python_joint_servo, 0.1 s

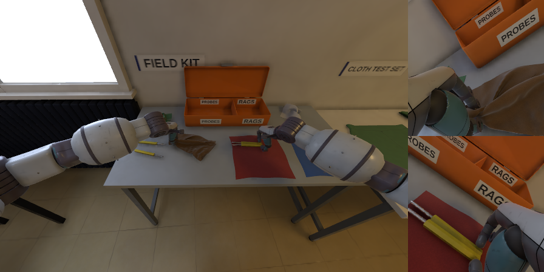R joints 65 57 -56 103 40 -58 44, 744 -321 827, 0 0 -100, 100 4 0, 13, tips 25 35 133, 26 79 135, 8 56 78. L joints 81 47 -75 106 35 -68 63, 747 169 848, -1 0 -100, -100 0 1, 0, tips 22 -52 152, 31 -71 154, 6 -66 152. Torso joints 481. Base. Head 0 45. Camera 196 0 1447, 71 0 -71, 0 -100 0
right.servo_j([1.127, 0.995, -0.977, 1.791, 0.694, -1.013, 0.773])
right.gripper.move(0.013)
right.move_thumb(0.025, 0.035, 0.133)
right.move_index(0.026, 0.079, 0.135)
right.move_middle(0.008, 0.056, 0.078)
left.servo_j([1.410, 0.821, -1.310, 1.845, 0.604, -1.192, 1.107])
left.gripper.move(0.000)
left.move_thumb(0.022, -0.052, 0.152)
left.move_index(0.031, -0.071, 0.154)
left.move_middle(0.006, -0.066, 0.152)
torso.move(0.481)
base.move(0.000, 0.000, 0.000)
head.move(0.001, 0.786)

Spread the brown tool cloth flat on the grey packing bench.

right.gripper.move(0.017)
right.move_thumb(0.025, 0.031, 0.133)
right.move_index(0.026, 0.082, 0.135)
right.move_middle(0.008, 0.056, 0.079)
left.move_thumb(0.024, -0.070, 0.144)
left.move_index(0.029, -0.055, 0.148)
left.move_middle(0.007, -0.063, 0.151)
